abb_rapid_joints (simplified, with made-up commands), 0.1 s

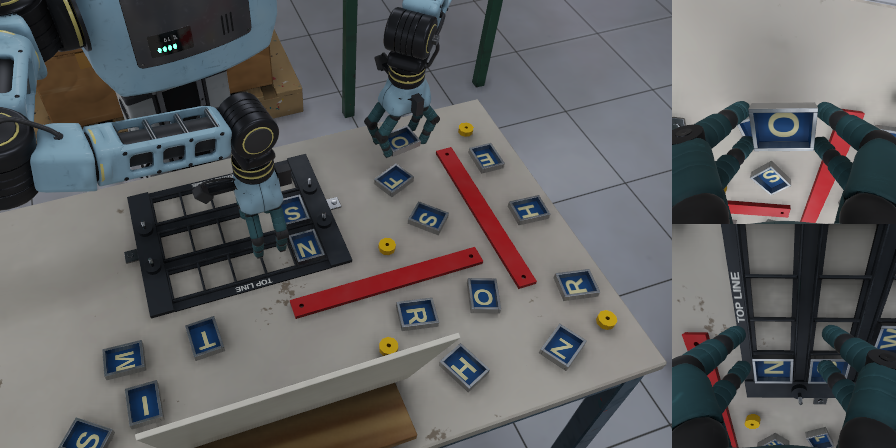R joints 93 24 -103 114 -92 78 100, 367 -24 71, 0 1 -100, -98 19 0, 65, tips 19 -41 131, 19 41 131, -19 41 131, -19 -41 131. L joints 103 87 -116 142 80 -82 -39, 307 282 69, 0 1 -100, 7 100 1, 55, tips 19 35 131, 19 -37 131, -19 -36 131, -19 36 131. Torso joints 707. Base. Camera 993 -259 900, -54 32 -78, 51 86 0
T_ROB_R: MoveAbsJ [93.3,24.4,-102.7,113.5,-91.9,78.0,99.8], v10, fine, tool0;
T_ROB_R: g_MoveTo 65.5;
T_ROB_R: Set_thumb [18.6,-40.8,131.1];
T_ROB_R: Set_index [18.6,40.9,131.3];
T_ROB_R: Set_middle [-18.6,40.9,131.4];
T_ROB_R: Set_ring [-18.6,-40.8,131.3];
T_ROB_L: MoveAbsJ [102.6,87.1,-115.9,141.6,79.7,-81.8,-39.0], v10, fine, tool0;
T_ROB_L: g_MoveTo 55.4;
T_ROB_L: Set_thumb [18.6,35.0,130.8];
T_ROB_L: Set_index [18.6,-36.6,131.2];
T_ROB_L: Set_middle [-18.6,-35.7,131.3];
T_ROB_L: Set_ring [-18.6,35.7,131.3];
Set_torso [707.0];
Set_base [0.0,0.0,0.0];

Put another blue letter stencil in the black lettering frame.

T_ROB_R: MoveAbsJ [95.0,36.7,-104.8,111.9,-90.8,77.3,85.0], v500, fine, tool0;
T_ROB_R: g_MoveTo 66.4;
T_ROB_R: Set_thumb [18.6,-41.0,131.1];
T_ROB_R: Set_index [18.6,41.7,131.3];
T_ROB_R: Set_middle [-18.6,41.7,131.4];
T_ROB_R: Set_ring [-18.6,-41.2,131.3];
T_ROB_L: MoveAbsJ [102.5,65.5,-114.9,137.6,83.2,-77.2,-5.3], v1000, fine, tool0;
T_ROB_L: g_MoveTo 52.4;
T_ROB_L: Set_thumb [18.6,33.3,130.6];
T_ROB_L: Set_index [18.6,-35.3,131.2];
T_ROB_L: Set_middle [-18.6,-33.2,131.2];
T_ROB_L: Set_ring [-18.6,33.2,131.1];
Set_base [-0.1,0.1,0.0];
